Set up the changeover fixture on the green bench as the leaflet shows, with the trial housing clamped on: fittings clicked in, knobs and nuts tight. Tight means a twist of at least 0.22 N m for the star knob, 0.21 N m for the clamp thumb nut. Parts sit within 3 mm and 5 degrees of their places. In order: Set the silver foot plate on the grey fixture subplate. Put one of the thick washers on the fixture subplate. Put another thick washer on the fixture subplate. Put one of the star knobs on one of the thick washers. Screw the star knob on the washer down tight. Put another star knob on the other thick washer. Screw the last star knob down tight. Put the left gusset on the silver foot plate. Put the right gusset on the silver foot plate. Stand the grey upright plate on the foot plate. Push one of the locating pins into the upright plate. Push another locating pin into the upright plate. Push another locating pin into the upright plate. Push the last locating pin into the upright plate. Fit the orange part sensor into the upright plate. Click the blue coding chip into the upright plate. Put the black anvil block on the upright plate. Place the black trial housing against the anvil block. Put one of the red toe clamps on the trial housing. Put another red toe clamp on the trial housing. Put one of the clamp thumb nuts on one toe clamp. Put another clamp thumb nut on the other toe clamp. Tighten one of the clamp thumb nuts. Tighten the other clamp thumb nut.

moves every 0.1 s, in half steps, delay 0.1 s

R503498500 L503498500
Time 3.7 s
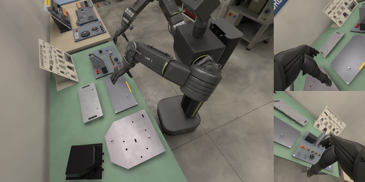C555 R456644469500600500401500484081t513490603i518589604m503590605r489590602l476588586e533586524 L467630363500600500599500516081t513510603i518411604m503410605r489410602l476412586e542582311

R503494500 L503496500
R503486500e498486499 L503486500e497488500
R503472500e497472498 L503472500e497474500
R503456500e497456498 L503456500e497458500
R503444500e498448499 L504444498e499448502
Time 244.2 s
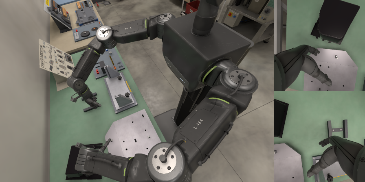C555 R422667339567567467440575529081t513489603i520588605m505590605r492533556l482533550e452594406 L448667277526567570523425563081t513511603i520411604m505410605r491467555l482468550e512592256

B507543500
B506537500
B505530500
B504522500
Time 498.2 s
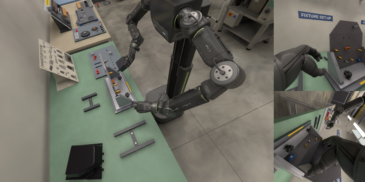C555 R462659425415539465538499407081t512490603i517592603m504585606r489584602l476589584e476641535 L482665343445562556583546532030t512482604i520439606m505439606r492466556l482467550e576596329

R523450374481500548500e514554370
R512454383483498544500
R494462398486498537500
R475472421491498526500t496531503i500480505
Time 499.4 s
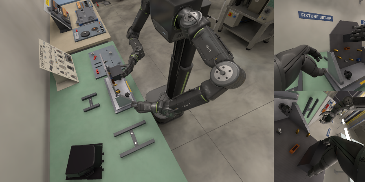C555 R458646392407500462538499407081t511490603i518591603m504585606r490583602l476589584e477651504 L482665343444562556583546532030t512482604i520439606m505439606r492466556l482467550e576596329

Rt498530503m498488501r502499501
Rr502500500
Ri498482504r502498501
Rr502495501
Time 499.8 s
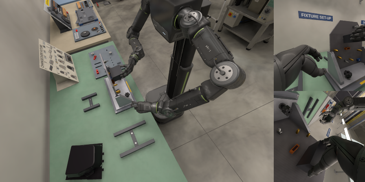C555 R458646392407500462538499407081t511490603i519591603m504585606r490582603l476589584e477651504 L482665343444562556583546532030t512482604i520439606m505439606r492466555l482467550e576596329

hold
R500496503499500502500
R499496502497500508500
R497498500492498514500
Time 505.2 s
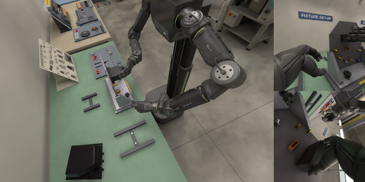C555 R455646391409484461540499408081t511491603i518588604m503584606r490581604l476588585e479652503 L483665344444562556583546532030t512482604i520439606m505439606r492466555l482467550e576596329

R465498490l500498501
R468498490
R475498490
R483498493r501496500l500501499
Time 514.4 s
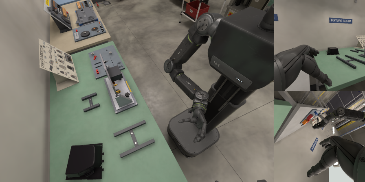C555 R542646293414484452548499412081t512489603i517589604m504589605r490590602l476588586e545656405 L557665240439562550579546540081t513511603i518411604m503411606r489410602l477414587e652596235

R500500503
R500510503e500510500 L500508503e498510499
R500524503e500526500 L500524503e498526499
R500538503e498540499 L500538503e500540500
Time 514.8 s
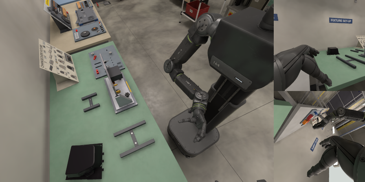C555 R542647294414484452548499412081t512489603i517589604m504589605r490590602l476588586e545656405 L557666240439562550579546540081t513511603i518411604m503411606r489410602l477414587e652597235

R500538503e500542497 L500538503e500542500
R500528503e500530497 L500526503e500530500
hold
hold
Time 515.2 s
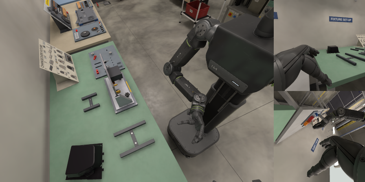C555 R542653293413484452548499412081t512489603i517589604m504589605r490590602l476588586e545663405 L557672240439562550579546540081t513511603i518411604m503411606r489410602l477414587e652603235

R502500504
hold
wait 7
L498500503501500498500
L481500506506500495500
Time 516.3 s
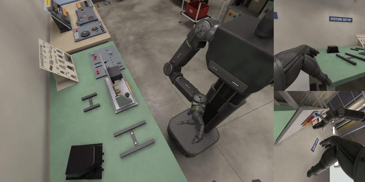C555 R542653294414484452548499412081t512489603i517589604m504589605r490590602l476588586e545663405 L557672240439562550579546540081t513511603i518411604m503411606r489410602l477414587e652603235

L449502513516500487500
L408504523529498479500e438524488
L365502534542494471500e407532486
L328494545553486464500e382542490
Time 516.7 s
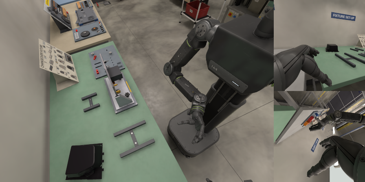C555 R542653294413484452548499412081t512489603i517589604m504589605r490590602l476588586e545663405 L548673243444560557583535545081t513511603i518411604m503411606r489410602l477414587e647605234

L301478555559476461500e366544498
L288462563565464460500e353544511
L287444569567452464500e349540523
L300432571566444469500e355538535
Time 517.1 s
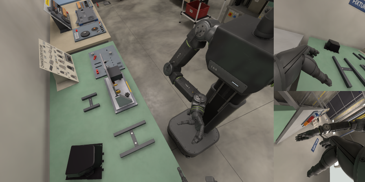C555 R542653293413484452548499412081t512489603i517589604m504589605r490590602l476588586e545663405 L516670252448550570579498561081t513511603i518411604m503411606r489410602l477414587e625612233

L324426569565442475500e367534543
L357430563557444482500e387528545
L394442552548452488500e412520541
L432458537532464493500
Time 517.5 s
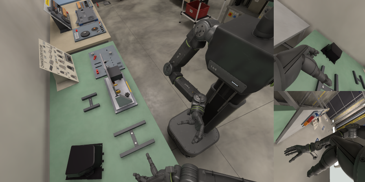C555 R542653294413484452548499412081t512489603i517589604m504589605r490590602l476588586e545663405 L487658262433534566555463575081t513511603i518411604m503411606r489410602l477414587e603616238

L463474521
L486488510507490500500
hold
L502498501
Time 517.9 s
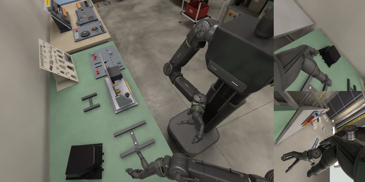C555 R542653294413484452548499412081t512489603i517589604m504589605r490590602l476588586e545663405 L480654265426528561545453576081t513511603i518411604m503411606r489410602l477414587e595618242

L502498501500500500500
hold
hold
hold
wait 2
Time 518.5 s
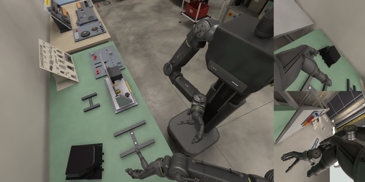C555 R542653294414484452548499412081t512489603i517589604m504589605r490590602l476588586e545663405 L480654265426528561545453576081t513511603i518411604m503411606r489410602l477414587e595618242

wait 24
R484500508505496503500 L497504515
R465502515511492508500 L491510530
R437506524521486515500 L479520554
R415508530528482520500 L471528572
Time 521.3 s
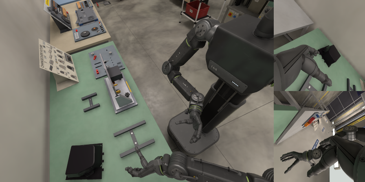C555 R539653295415484449551504414081t512489603i517589604m504589605r490590602l476588586e543662407 L479655268426528561545453576081t513511603i518411604m503411606r489410602l477414587e594620243

R400508534533480523500 L464534585e454538548
R396506536535478523500 L466534586
R393506537537478524500 L473526572500500500500
R396506536537478524500 L482518553
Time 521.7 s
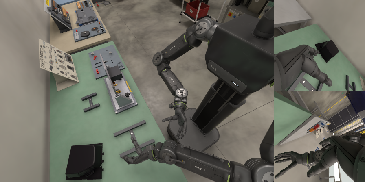C555 R523655299424484437559526423081t512489603i517589604m504589605r490590602l476588586e528650415 L473661281426528561545453576081t513511603i518411604m503411606r489410602l477414587e588626250

R397506535537478524500 L491510530
R401506533537478524500
R405504530537478524500
R413502529537478524500
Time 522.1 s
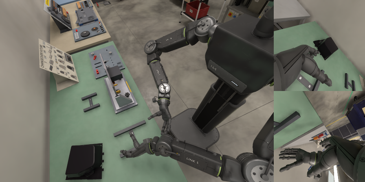C555 R507657304436488424562550439081t512489603i517589604m504589605r490590602l476588586e515632422 L471663286426528561545453576081t513511603i518411604m503411606r489410602l477414587e584629254

R424502524537478524500
R433502521537478524500
R443500518537478524500
R448500517537478524500
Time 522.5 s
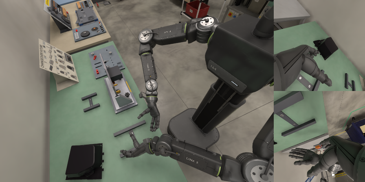C555 R494658308447496415560569460081t512489603i517589604m504589605r490590602l476588586e506612422 L471663286426528561545453576081t513511603i518411604m503411606r489410602l477414587e584629255

R451498517537478524500
R452500515537478524500
R452498515539478525500
R454500514539478525500
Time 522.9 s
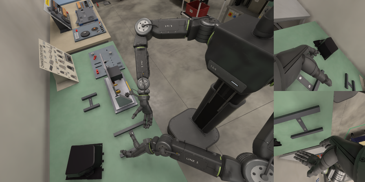C555 R486658311459508409553583483081t512489603i517589604m504589605r490590602l476588586e502594415 L471663286426528561545453576081t513511603i518411604m503411606r489410602l477414587e584629255

R455500512539480525500
R455500512539480525500
R457498512539478525500e509444433
R457498512539478525500e508462447
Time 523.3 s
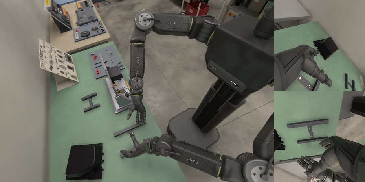C555 R478659313468522408541591507081t512489603i517589604m504589605r490590602l476588586e502579404 L471663286426528561545453576081t513511603i518411604m503411606r489410602l477414587e584629255

R457500512539478525500e506478453
R455502512538478527500e506486457
R457502512538478527500e503494461
R459502510537478524500
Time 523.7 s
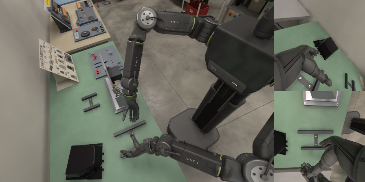C555 R471660315476537410525592531081t512489603i517589604m504589605r490590602l476588586e504573397 L471663286426528561545453576081t513511603i518411604m503411606r489410602l477414587e584629254

R459500510537478524500
R459500510537478524500e503504458
R459500510536478525500e501512464
R459502510536478525500e499520470
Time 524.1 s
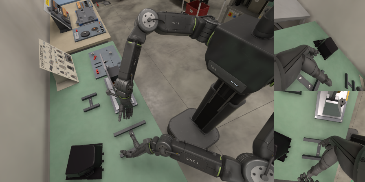C555 R463660317481553417508585552081t512489603i517589604m504589605r490590602l476588586e505572391 L471663286426528561545453576081t513511603i518411604m503411606r489410602l477414587e584629255

R459502510536478525500e498526472
R461502509536478525500e499524470
R468500507529482521500e500522473
R477500505523488516500e499520477
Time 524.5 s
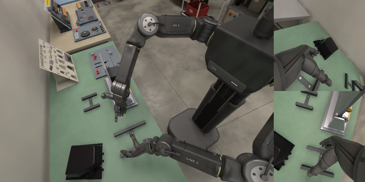C555 R456661319483566427488572568081t512489603i517589604m504589605r490590602l476588586e504575387 L471663286426528561545453576081t513511603i518411604m503411606r489410602l477414587e584629254

R488500504513492509500
hold
hold
hold
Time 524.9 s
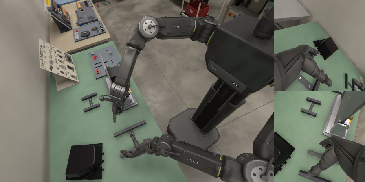C555 R453661320483571432481566573081t512489603i517589604m504589605r490590602l476588586e504576385 L471663286426528561545453576081t513511603i518411604m503411606r489410602l477414587e584629254

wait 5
R504498501 L503500500
hold
hold
L504498501
hold
hold
hold
hold
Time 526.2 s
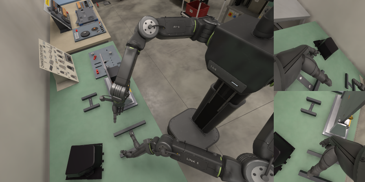C555 R454661320483571432481566573081t512489603i517589604m504589605r490590602l476588586e504576385 L471663286426528561545453576081t513511603i518411604m503411606r489410602l477414587e585629254

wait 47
B502500500
B508500500
B516501500
B524502500
B532502500
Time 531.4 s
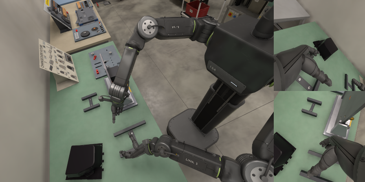C555 R451661319483571431481566573081t512489603i517589604m504589605r490590602l476588586e502577383 L469662285426528561545453576081t513511603i518411604m503411606r489410602l477414587e582629253

L498502496 B538502499
B543502499
B547503499
B549503500
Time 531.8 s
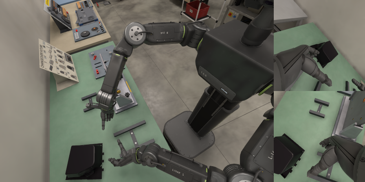C555 R437661310483571432482566573081t512489603i517589604m504589605r490590602l476588586e488577375 L454663276426528561545453576081t513511603i518411604m503411606r489410602l477414587e568629245

B549503500
B548503500
B546503499
B542502499
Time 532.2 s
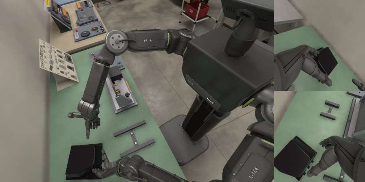C555 R419661299483571432482566573081t512489603i517589604m504589605r490590602l476588586e470576364 L436663265426528561545453576081t513511603i518411604m503411606r489410602l477414587e550629233

B536502500
B529502500
B521501500
B513500500
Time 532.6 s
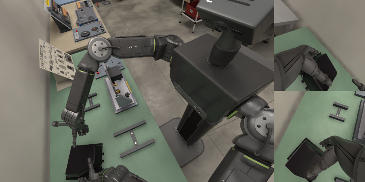C555 R405662291483571432482566573081t512489603i517589604m504589605r490590602l476588586e457576356 L422663257426528562545453576081t513511603i518411604m503411606r489410602l477414587e537629225

hold
hold
hold
hold
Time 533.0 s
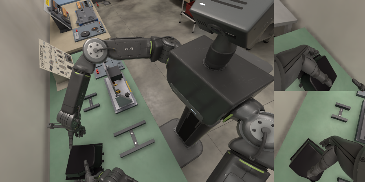C555 R403661290483571432482566573081t512489603i517589604m504589605r490590602l476588586e454576355 L420663255426528562545453576081t513511603i518411604m503411606r489410602l477414587e534629223

R500502497
hold
hold
hold
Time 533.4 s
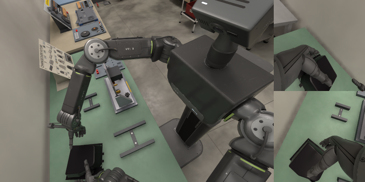C555 R403661289483571432482566573081t512489603i517589604m504589605r490590602l476588586e454577354 L420663255426528562545453576081t513511603i518411604m503411606r489410602l477414587e534629224

hold
hold
hold
hold
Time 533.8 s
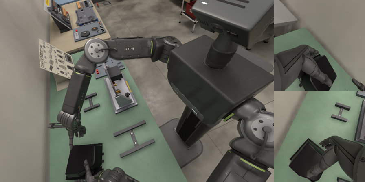C555 R403661290483571432482566573081t512489603i517589604m504589605r490590602l476588586e454576354 L420663255426528562545453576081t513511603i518411604m503411606r489410602l477414587e534629224

hold
hold
hold
hold
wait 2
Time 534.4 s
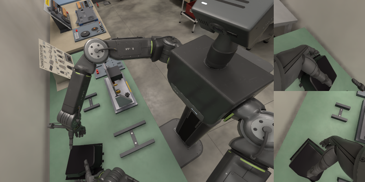C555 R403661289483571432482566573081t512489603i517589604m504589605r490590602l476588586e454577354 L420663255426528562545453576081t513511603i518411604m503411606r489410602l477414587e534629224

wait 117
R501516498e496524495 L499514504
R501534496e492542494 L496532509e494530525
R499552492e493558493 L494552513
R497560490499502502500e491570489 L491560516
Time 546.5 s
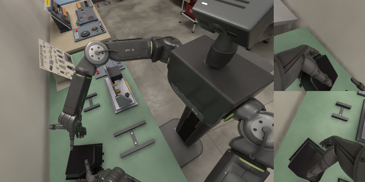C555 R403665289483571432482566573081t512489603i517589604m504589605r490590602l476588586e454579354 L419666256426528562546453576081t513511603i518411604m503411606r489410602l477414587e533630225

R498560489e494572488 L491562516499500502500
R501556488e496568488 L493558517
R503548485e500564486 L493548517e488516531
R503540482e503558485 L494540518e485520536
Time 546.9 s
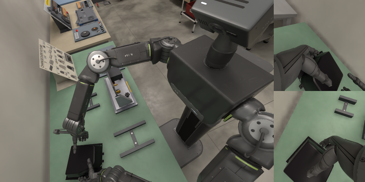C555 R402675287482571432482566573081t512489603i517589604m504589605r490590602l476588586e453589353 L417676259427528562546453576081t513511603i518411604m503411606r489410602l477414587e532637231

R503528482e504550483 L494528518e486516530
R503514482e506538485 L496516519e489512526
R503506482e506528485 L496506519e488506521
R503500482e506524485 L494500518e487502518
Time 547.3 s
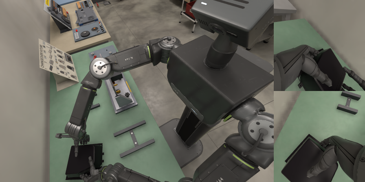C555 R402679284482571432482566573081t512489603i517589604m504589605r490590602l476588586e453597351 L416681262426528562546454576081t513511603i518411604m503411606r489410602l477414587e530639236

R504500483 L496498517e488500516
R503498485 L496498517e490500515
R504498488 Le492500511
Ri500498501 Lm500503500
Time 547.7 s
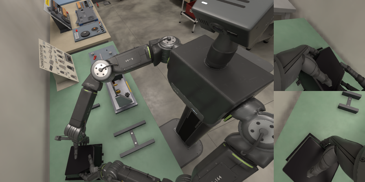C555 R402679281482571432482565573081t512489603i518591603m504593604r490591601l476588586e454600349 L415681263426528561545454576081t513511603i518409603m503407605r489410602l477414587e529640238

Rm499496501r500499501 Li500503501m500505501
Ri500496502m499494502 Lm500506501
Ri500495502r499497502 Li500504501
Rm499493502 Lm499507501
R506500495497500500500i500494502m499492502 Li499504501
Rm499491502r500497501 Li499504502m499508502
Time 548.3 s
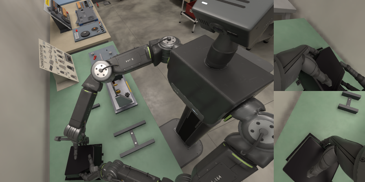C555 R402679281481571433482565574081t512489603i518591603m504593605r489591602l476588586e454600348 L415681263426529561545454577081t513511603i518410604m504408604r489409602l477414587e529640239

Ri500494502r500497501 Lr500501500
R505500493i500494502m499491501 Li499505502m500508502
Ri500494502m499491501r499497500
Ri500494502m499490502r499497500 Lm500509502r500501501
Ri500494502 Li499506502m499510502
Ri500493502m499490502r500497501
L502498511i499506502m499510502
R506492492 L502492511
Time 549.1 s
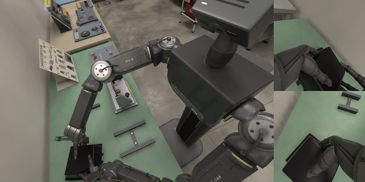C555 R402680281481572433482565574081t512489603i518590604m504591605r489590602l476588586e454600348 L415681263426529560545454577081t513511603i518410604m503408605r489410603l477413586e529640239

R507484493i499494502m499490502 L502486511i500506502m500511502
R507472493m499489502 L502472511m500511502r500501500
R506460495 L501460513i500507502
R505448493i500493502 L501448513i500506502m500511502
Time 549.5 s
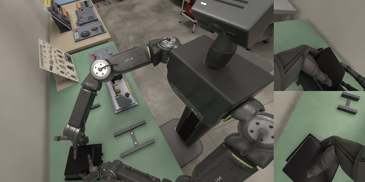C555 R402677281481572433482565574081t512489603i518590604m503591605r489590602l476588586e454598349 L415679263425529560544454577081t513511603i518411604m503409605r489411603l477413586e529640238

R506440492m499488502 L501438513r500499500
R506438492 L501438513m500511501
R507444490 L501444513
R506458492 L501460513
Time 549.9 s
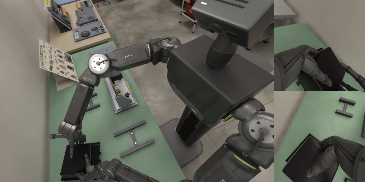C555 R402668281481572433481565574081t512489603i518589604m503591605r489590602l476588586e453593351 L415670263425529560544454577081t513511603i518411604m503410605r489410603l477413586e530637234

Ri500493502m499488502r500498501 L501476513
Ri500492502m499487501
Ri499491502
Ri499491502r500498500 Li500505501
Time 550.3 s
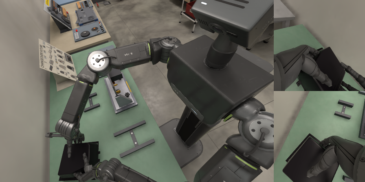C555 R401665281481572433482565574081t512489603i518589604m503591605r490590602l476588586e453590352 L415666263425529560544454577081t513511603i518411604m503410605r489410603l477413586e530635233

Ri499490502
Ri500490502
Ri500489503 Lm500512502
Ri500488503
Ri499488503m499488502
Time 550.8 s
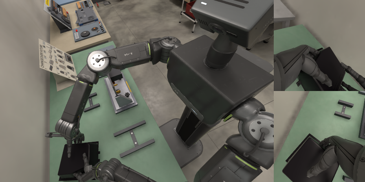C555 R401665282481572433482565574081t512489603i518588604m503590605r490589602l476588586e453590352 L415666263425529560544454577081t513511603i518411604m503410605r489410603l477413586e530635233

Rr499500500 Li500504501m501512502
hold
hold
Rr500501500 Li500503500
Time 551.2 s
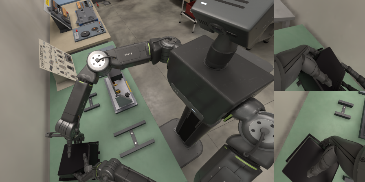C555 R401665282481572433482565574081t512489603i518587605m503589605r489589602l476588586e453590352 L415666263425529560544454577081t513511603i518412604m504410605r489410603l477413586e530635233

Li500502500
Li500502500
Li500501500m500513501
Rm499489501
hold
Li499500499
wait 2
